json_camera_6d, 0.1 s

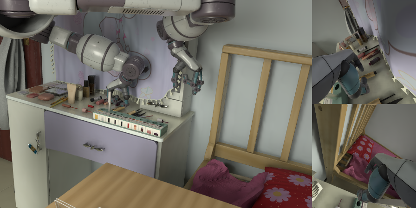R 121 -67 1314, -18 91 38, 84 34 -42, 43, tips 21 14 150, 21 102 151, 9 54 93. L -183 9 1535, 0 91 42, 84 23 -49, 12, tips 24 -35 133, 26 -81 135, 9 -55 93. Base. Camera 551, 8 -94 -33
{"right": {"position": [0.121, -0.067, 1.314], "rotation": [0.508, -0.245, 0.826, 0.842, 0.343, -0.416], "gripper": 0.043, "thumb": [0.021, 0.014, 0.150], "index": [0.021, 0.102, 0.151], "middle": [0.009, 0.054, 0.093]}, "left": {"position": [-0.183, 0.009, 1.535], "rotation": [0.538, -0.351, 0.767, 0.843, 0.226, -0.488], "gripper": 0.012, "thumb": [0.024, -0.035, 0.133], "index": [0.026, -0.081, 0.135], "middle": [0.009, -0.055, 0.093]}, "base": [0.000, 0.000, 0.000]}

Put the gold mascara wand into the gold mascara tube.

{"right": {"position": [0.121, -0.067, 1.314], "rotation": [0.508, -0.245, 0.826, 0.842, 0.343, -0.416], "gripper": 0.044, "thumb": [0.021, 0.014, 0.150], "index": [0.021, 0.102, 0.151], "middle": [0.009, 0.054, 0.092]}, "left": {"position": [-0.183, 0.012, 1.536], "rotation": [0.538, -0.351, 0.767, 0.843, 0.226, -0.488], "gripper": 0.013, "thumb": [0.024, -0.036, 0.134], "index": [0.026, -0.081, 0.135], "middle": [0.009, -0.055, 0.094]}, "base": [0.000, 0.000, 0.000]}
